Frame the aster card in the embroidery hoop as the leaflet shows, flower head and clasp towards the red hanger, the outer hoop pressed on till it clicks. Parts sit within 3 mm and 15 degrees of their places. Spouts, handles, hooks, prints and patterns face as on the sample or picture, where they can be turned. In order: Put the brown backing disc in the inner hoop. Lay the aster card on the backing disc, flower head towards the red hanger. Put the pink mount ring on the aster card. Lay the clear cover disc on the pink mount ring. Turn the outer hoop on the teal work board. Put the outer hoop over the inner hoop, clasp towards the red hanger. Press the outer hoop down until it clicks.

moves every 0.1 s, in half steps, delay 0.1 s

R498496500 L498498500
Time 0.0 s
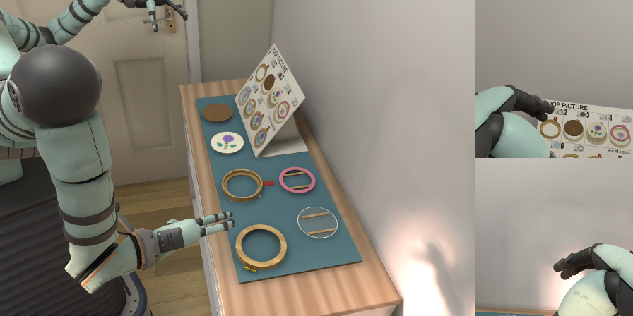C543 R487649372535559573592462488080t513490603i518589604m503590605e451563350 L452633542554560441421512440080t513510603i518411604m503411605e351655552

Lm500501500
Li498500500m500516499
Li496500500m500537488
Li496500500m501547468
Li497500500m502536463
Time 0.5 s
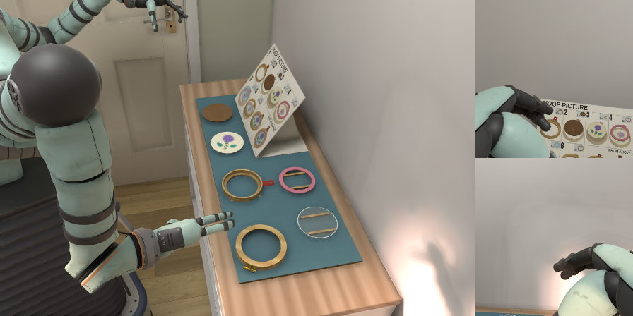C543 R487648372535559573592462488080t513490603i518589604m503590605e451563350 L452633542554560441421512440069t513510603i515411604m504446594e351655552

Lm501517472
hold
Lm500502494
Lm500500496
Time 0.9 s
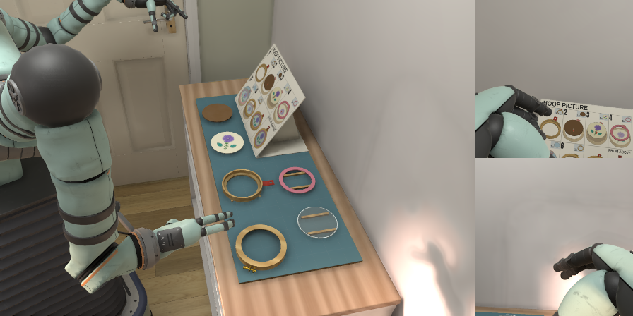C543 R487648372535559573592462488080t513490603i518589604m503590605e451563350 L452633542554560441421512440060t513511603i513411604m505463566e351655552

Rm500499500
Ri498500500m500484499
Ri496500500m500463488
Ri496500500m501452468
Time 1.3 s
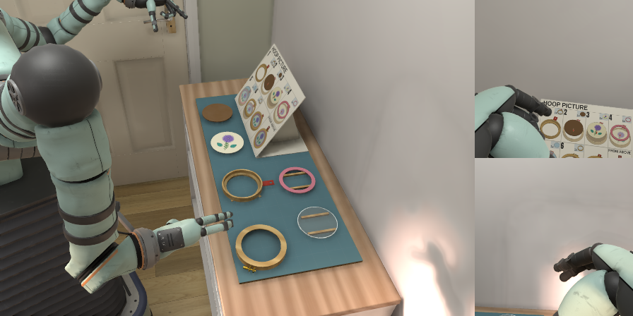C543 R487648372535559573592462488078t513490603i516589604m503573603e451563350 L452633542554560441421512440061t513511603i513411604m505463563e351655552

Ri497500500m502463463
Rm501483472
Rm501496487
Rm500498494
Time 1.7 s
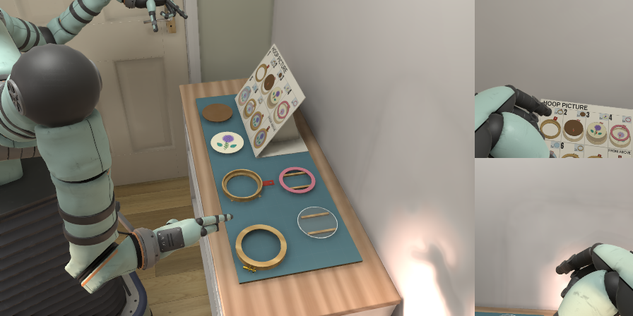C543 R487648372535559573592462488060t513489603i513589604m505537567e451563350 L452633542554560441421512440061t513511603i513411604m505463563e351655552

Rm500500496
R498504500m500500497 L498502500e493496509
R498516500e504518500 L498516500e482492525
R498530500e507532507 L500534502e477498536
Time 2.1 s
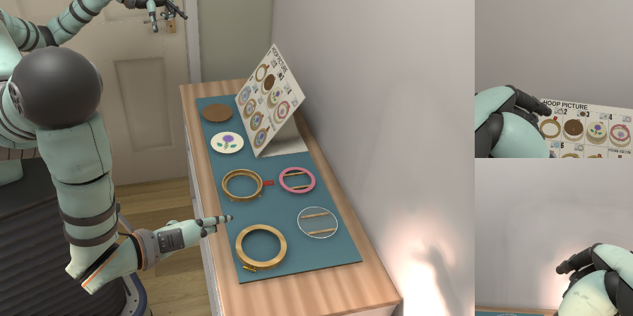C543 R487651372535559573592462488060t513489603i513589604m505537563e451565350 L452635541554560441421512440061t513511603i513411604m505463563e349654554

R500544502500500502500e515546511 L500548502498500502500e479506536
R502552502e519554508 L500556502e479512532
R500544500e517550509 L500544502e486514527
R496540498e517546513 L496538498e492518523
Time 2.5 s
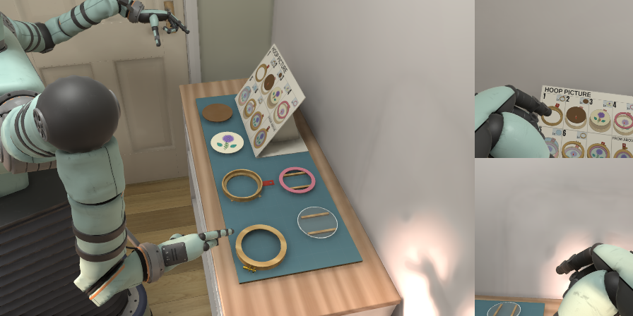C543 R487662372534560573592463488060t513489603i513589604m505537563e455576352 L453647542554560440421511440061t513511603i513411604m505463563e344657561

R496536500e517544517 L496534498e494520524
R496538500e519546518 L496536500e494518524
R498536500e518544520 L498534500e496516524
R498534500500500498500e518544520 L498532498e496512524
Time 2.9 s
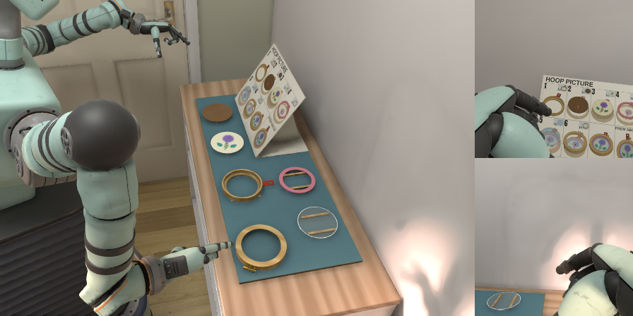C543 R487671372534560573592463488060t513489603i513589604m505537563e459586355 L453656542554560441421511440061t513511603i513411604m505463563e343661566

R496528498e518542524 L496524498500500498500e494504524
R496516498e514530527 L494510498e494494524
R496502498 L494498498502500498500e493484515
R496494500502500498500
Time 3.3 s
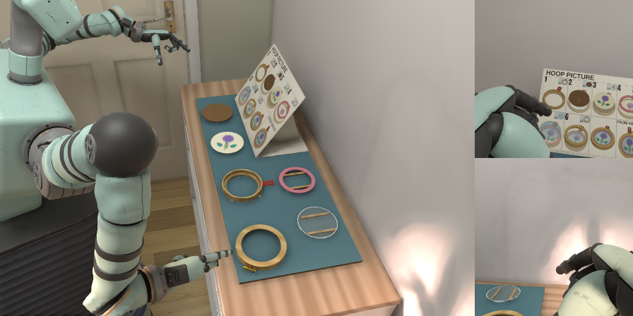C543 R487675372535560572592462488060t513489603i513589604m505537563e462592361 L453660542554560441421512439061t513511603i513411604m505463563e341659571

L496494498
R496500498
hold
hold
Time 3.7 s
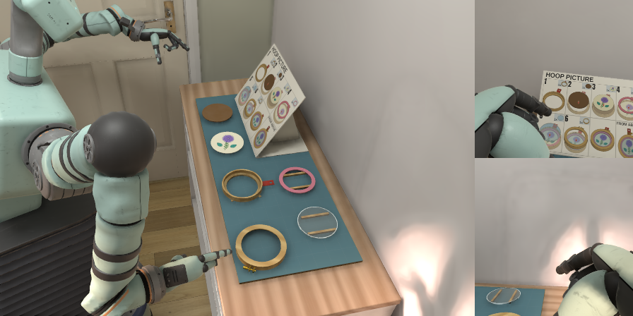C543 R486675372535559573591462487060t513489603i513589604m505537563e461592360 L452659541555560441421512440061t513511603i513411604m505463563e341659571

R497506508500496502500
R492518519503490506500
R485534537507484513500
R477548556510478519500e510530477
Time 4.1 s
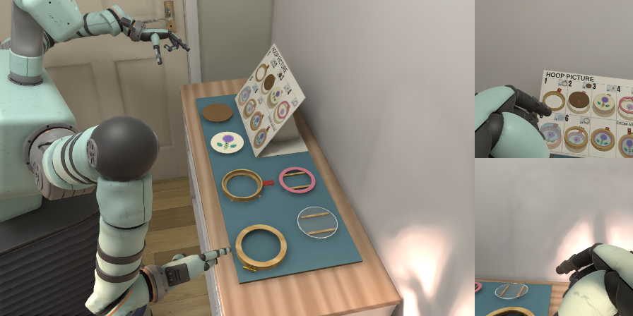C543 R485679377527558577594466493060t513489603i513589604m505537563e463595358 L452659542554560441421512440061t513511603i513411604m505463563e341659571

R470558572514470523500e511538469
R463562587514462525500e513548467
R453562600514456527500e515558465
R445558610514452527500
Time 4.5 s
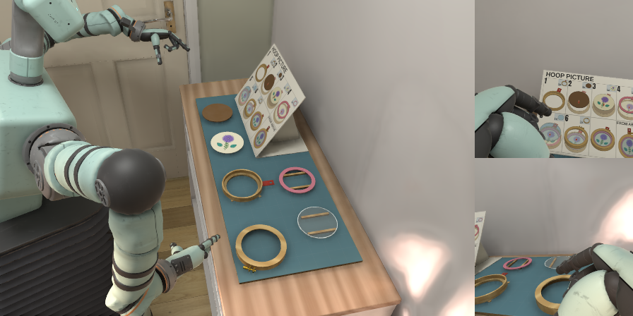C543 R476693397494551586597484516060t513489603i513589604m505537563e465606350 L452659542554560441421512440061t513511603i513411604m505463563e341659571

R438552613512450523500
R440544615508450519500
R446534614505452512500
R457524611499456506500e500596474
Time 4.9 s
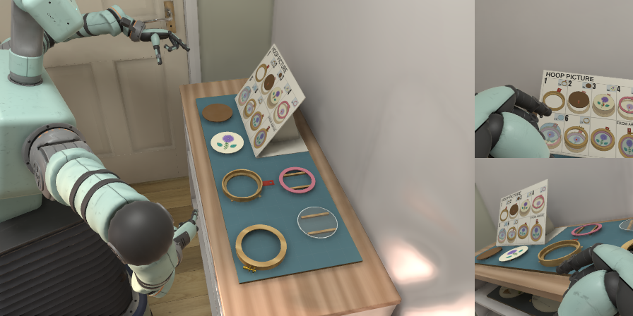C543 R462703422456541580586495550060t513489603i513589604m505537563e467625342 L452659542554560441421512440061t513511603i513411604m505463563e341659571

R471516604496464498500e494602477
R492506594493474491500e488604481
R515498586489486485500e485604489
R538492573486498481500e480602494
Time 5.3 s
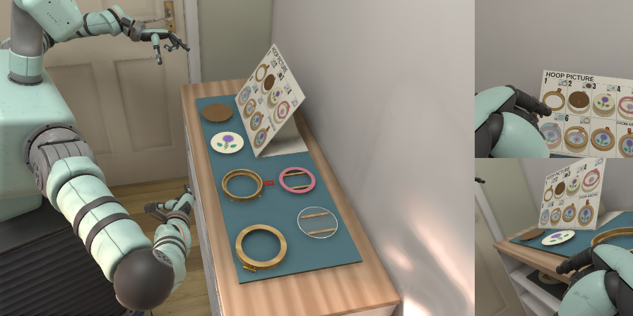C543 R460706443443547567574494567060t513489603i513589604m505537563e465647338 L452659542554560441421512440061t513511603i513411604m505463563e341659571

R557484557484510481500e476596500
R573476540483520483500e469594505
R585474521485530485500e467590509
R588472503485536487500e467584513
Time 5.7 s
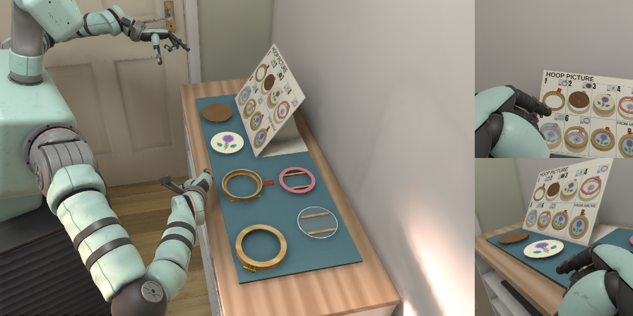C543 R476703453458562567581491558060t513489603i513589604m505537563e459666339 L452659542554560441421512440061t513511603i513411604m505463563e341659571

R587474487487538491500e466578517
R580476477489538493500e468566517
R569478470490538495500e472556518
R555482467492534497500e476546518
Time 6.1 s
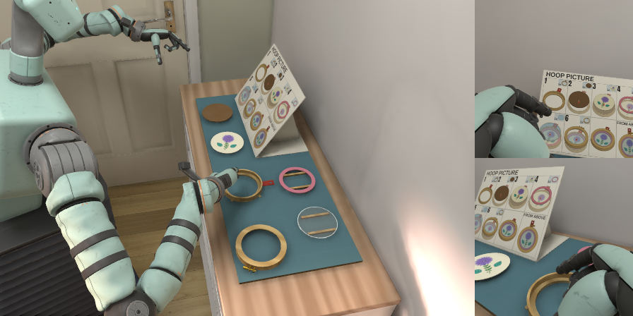C543 R494698449481570569593491535060t513489603i513589604m505537563e453680342 L452659542554560441421512440061t513511603i513411604m505463563e341659571

R541488469494526499500e483536515
R528492476496518500500e489524511
R513494487498510500500e495514508
R502496494
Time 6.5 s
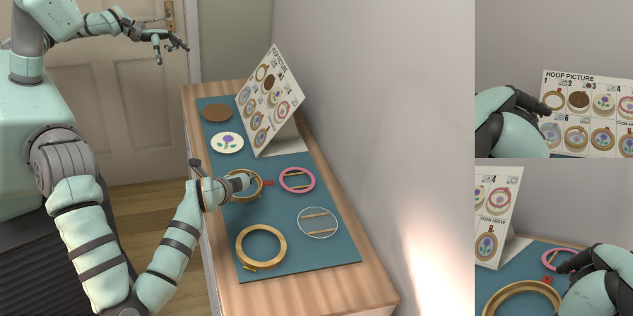C543 R501696444490572569597492522060t513489603i513589604m505537563e450685344 L452659542554560441421512440061t513511603i513411604m505463563e341659571

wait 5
R498496500
hold
R498496498
R498496498
hold
R498498504t500504501i500497501 L498500500t500496501i500503501
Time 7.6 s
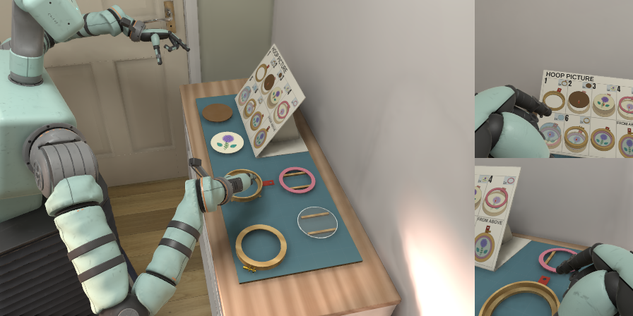C543 R501696444491572569597492521060t513489603i513589604m505537563e450685343 L452659542554560441421512440061t513511603i513411604m505463563e341659571

R495498516t500509501i500491501 L502506502500502502500t500491501i500509501
R493500534500498502500t500511501i500489501 L507516507500504504500t500489501i500511501
R489504559498496504500t500513500i500488500 L515532511499506506500t500487500i500512500
R485508581498496506500t500512500i500488500 L521544514501508508500t500488500i500512500
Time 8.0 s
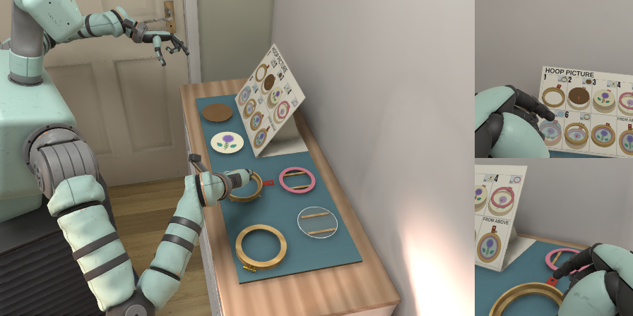C543 R500697452489572568597494523043t513501605i513577605m505537563e455689350 L454664543551561440419510442043t513499605i513423605m505463563e343660571

R482508593498494506500t500512500i500487500 L525550516501508508500t500488500i500513500
R480508595498494506500t500514500i500487500 L525552518501508508500t500486500i500513500
R480506595498494506500t500512500i500488500 L523552518503510510500t500488500i500512500
R480506597499494506500t500509500i500490500 L523554518503510510500t500491500i500510500
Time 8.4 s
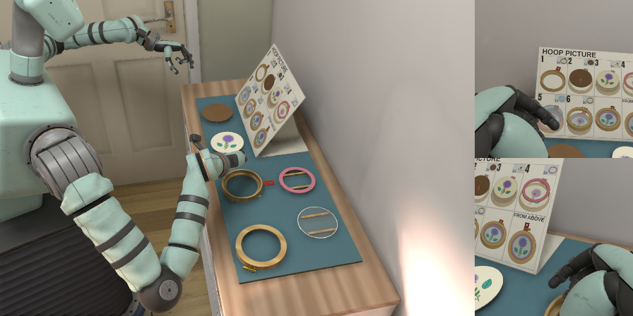C543 R496700473483573566596499527020t513516605i513562605m505536563e464696370 L460676547542565437415505448021t513484605i513438605m505463563e349665571

R482508597499494506500t500508500i500496500 L525554516501508510500t500492500i500505500
R482508595498492506500t500503500i500496500 L527552516501508510500t500497500i500504500
R482508595498494506500t500503500 L527552518501508510500t500497500
R482508597499494506500t500504499i500493499m500500499 L525552516501508508500t500496499i500506499m500500499
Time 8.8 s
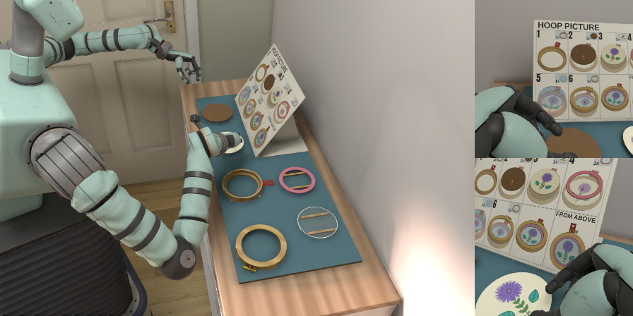C543 R492702494476573564595504531011t513522605i513556605m505536562e469700391 L466689551532568434411498454012t513478605i513444605m505463563e357670569

R482508597499494506500t499500500i499500500m500501500 L525552516503508508500t499500500i499500500m501500500
R482508593498494506500t500501500m500500501 L525552516503510510500t499500500i499499500
R482508589498494506500i500502500m500500501 L523550516503508510500
R485506579499496506500 L521542514501506508500
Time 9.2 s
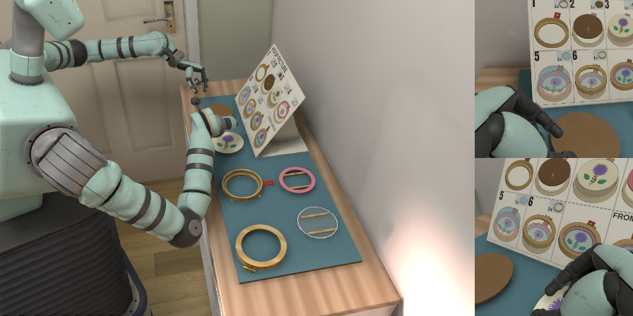C543 R488705516469573561593509536010t513523604i513555605m505537563e469699411 L471702555522571433408492461010t512477604i513445605m506463562e366674566

R489504555 L515528507501504506500
R493502532502498502500 L508516503502502504500
R497498512 L502504500502502500500
R500496500500500500500
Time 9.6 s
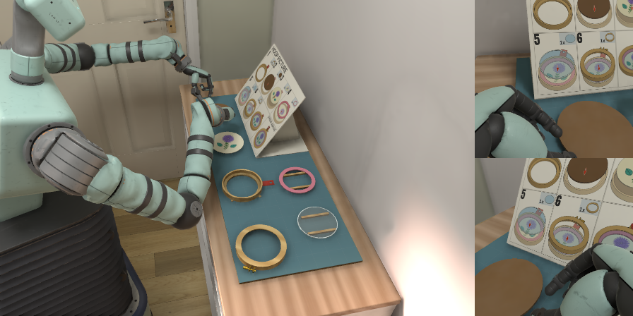C543 R486706525467573560592511538009t513524605i513555605m505537563e469697419 L473707557518572433408489463010t512477604i513444605m506463563e370675565

hold
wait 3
R500496496 L500494498
L498492496
hold
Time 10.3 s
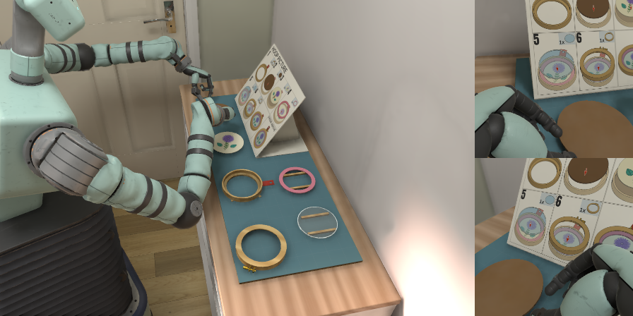C543 R487706524467573560592511537009t513524605i513555605m505537563e469697419 L473706557518572433408490463010t512477604i513444605m506463563e370675565

hold
L500496498
Le511518487
Le514540471
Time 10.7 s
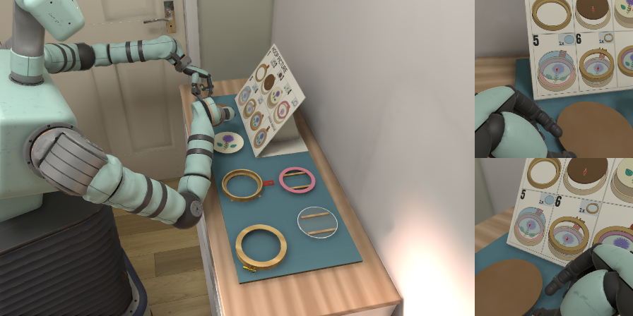C543 R487706524467573560592511537009t513524605i513555605m505537563e469697419 L473706556518572433407490463010t512477604i513444605m506463563e371676564

Le519552463
Le524552458
Le528550454
R500496498 Le532542455
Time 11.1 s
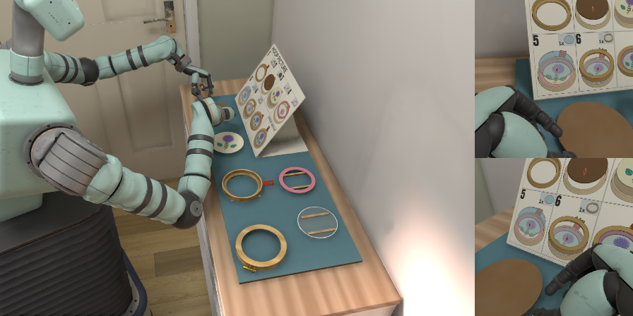C543 R487706524467573560592511537009t513524605i513555605m505537563e469697419 L473706557518572433408490463010t512477604i513444605m506463563e374688555

hold
Le513508487
hold
hold
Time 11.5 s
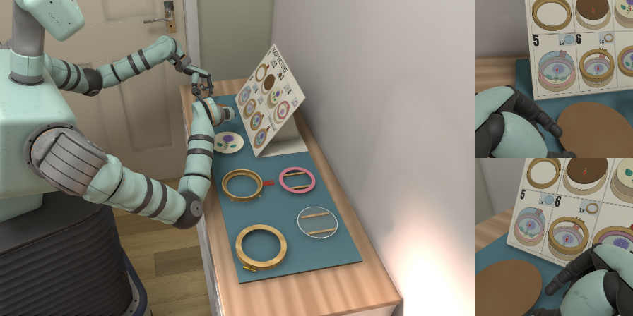C543 R487706524467573560592511537009t513524605i513555605m505537563e469697419 L473706556518572433408490463010t512477604i513444605m506463563e377691551

R500504500 L500502500
R500514502 L502510504
R501524506 L505522506
R503528508 L506528504
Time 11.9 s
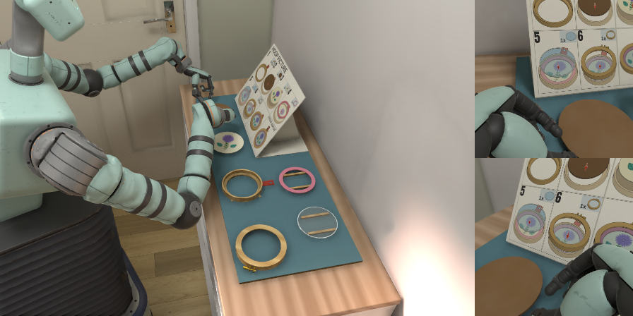C543 R487709525467573560592511537009t513524605i513555605m505537563e468698419 L474709558518572433408490463010t512477604i513444605m506463563e378692551

R503526506 L504526502
R500520502 L502520500
R498512500 L500512498
R498506498 L498504498
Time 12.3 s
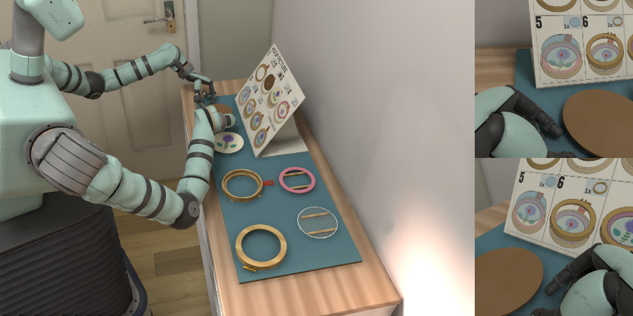C543 R488715526467573560592511538009t513524605i513555605m505537563e467698420 L475714558518572433407490463010t512477604i513445605m506463563e379692549

L498504498t501500500
hold
Ri499500501 Li499500500
hold
L498502496
R498500502i498501500 L498500496
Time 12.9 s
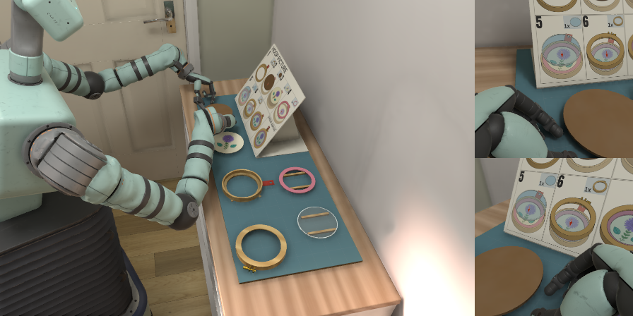C543 R488714526467573561592510537009t513524605i513554606m505537563e467698419 L475714558519572433408490463010t513477605i513445605m506463563e379693549

R498496502 L499496494
R496494504 L499494490
R493492507i499502500 L501492488i500500501
R493492507 L501492488
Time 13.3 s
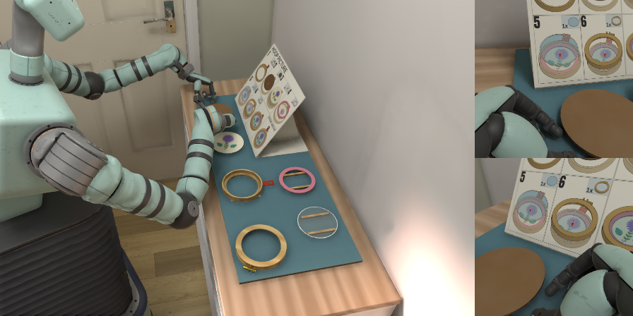C543 R487714528467573560592511537009t513524605i512555606m505537563e466698421 L475714557518572433408490463010t513477605i512445605m506463563e378693549

R496492506 L501492490
Ri500499500 Li500501500
Ri500499500
Li501500499
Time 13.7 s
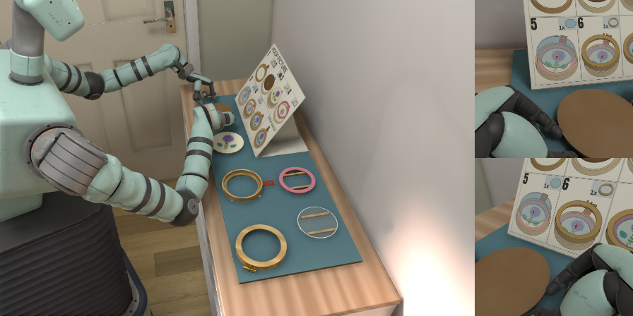C543 R487714528467573560592511537009t513524605i512555606m505537563e466698422 L475713556518572433408490463010t513477605i512445606m506463563e378693549

hold
hold
R496494500502500500500 L500494496498500500500
R496488498504500502500 L501488494
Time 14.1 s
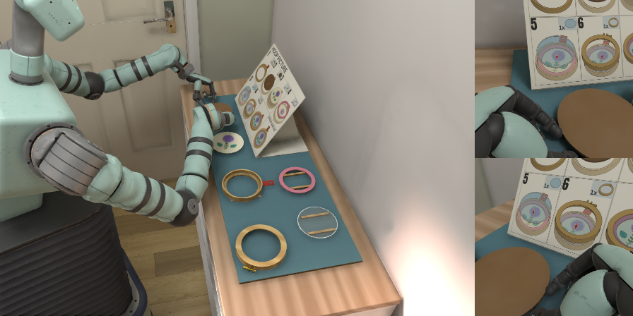C543 R487713528468573561592510537009t513524605i512555605m505537563e466698421 L475713556518572433408489463010t513477605i513445605m506463563e378693549

R499480492506500502500 L501480488494500498500
R503472484508500503500 L504472480492500495500
R507470468510500503500e513500469 L507470464492498495500i500499501
R508474451510500503500i501500499e514502453 L511472447492498497500
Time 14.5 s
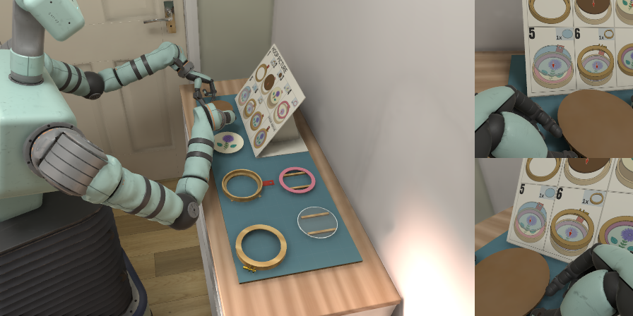C543 R488709524467569564592510537009t513524605i512555605m505537563e467699417 L476708552521568430408490463010t513477605i513445605m506463563e378693549

R514480435506500502500 L516480431494500498500
R517488423 L519488419496502498500
R517494417502500502500 L520494411
R519496413i500501501 L520494407i500501500e521520464
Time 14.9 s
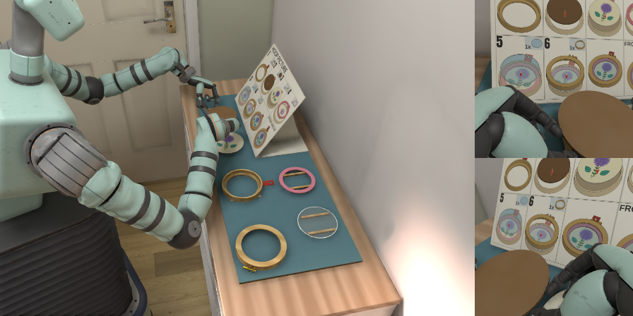C543 R491706509466567566593510536009t513524605i513554604m505537563e469700402 L480706536521566428408490463010t513477604i512444606m506463563e379696545

R519498413 L520496407
R519498413500498500500i500501501 L520498407
R517498413i500501501 L520498409
R517498413 L522496410
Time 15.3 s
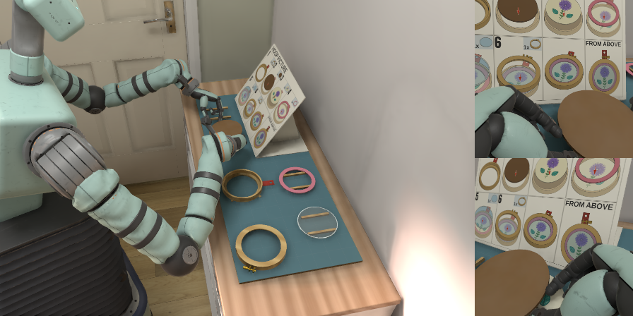C543 R496706489466567566592510537009t513524605i513556605m505537563e469698383 L484706517521566428408490463010t513477604i512445605m506463563e383700537

R519498413 L522496408
R519498413 L520498407
R517498413 L520496409
R517498415 L520496409e531498468
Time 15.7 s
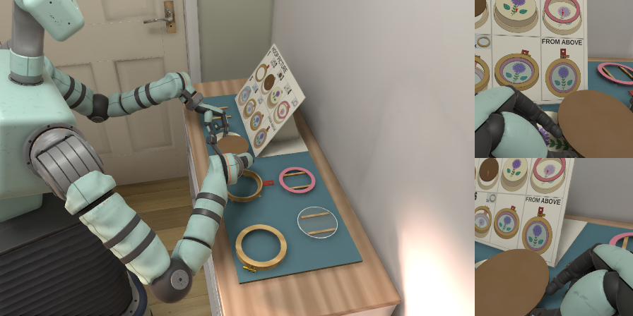C543 R501707470466567566592511537010t513524605i513556606m505537563e466691364 L489706498521566428408489463010t513477604i512445605m506463563e389702528

R517498415i500499500 L520496409e531488487
R517498415 L520496409e536480499
R517496419i500499499 L517496413e540474501
R514496425 L517498421i501499499e538474497
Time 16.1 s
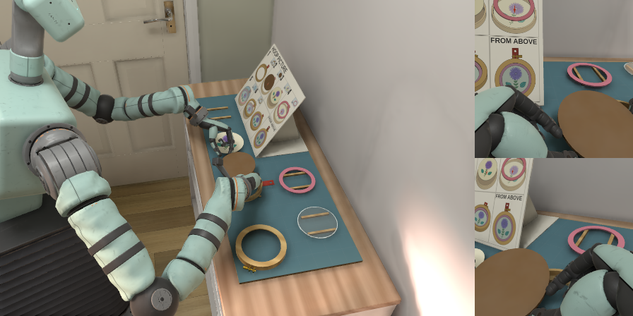C543 R505707451466567566592511537009t513524605i512555606m505537563e461682349 L494706479521566428408490463010t513477604i512445605m506463563e396699527

R509496445 L511498441e531478495
R505498466 L505496462e520486496
R501496486 L501496484e512492497
R498496498 Li500499501
